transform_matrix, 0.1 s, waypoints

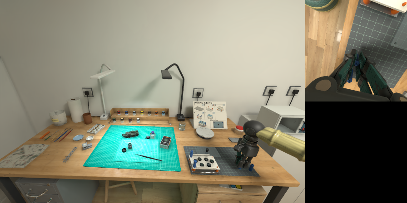R 544 -595 63, -1 0 -100, 98 -19 -1, 10. Base. Camera 142 -20 647, 91 -15 -38, -16 -99 0
matrix: 0.189 0.982 -0.014 0.544 0.982 -0.189 0.000 -0.595 -0.002 -0.014 -1.000 0.063; gripper: 0.010
base: 0.000 0.000 0.000

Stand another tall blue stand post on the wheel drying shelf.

matrix: 0.193 0.981 -0.013 0.549 0.981 -0.193 0.001 -0.504 -0.001 -0.013 -1.000 0.093; gripper: 0.000
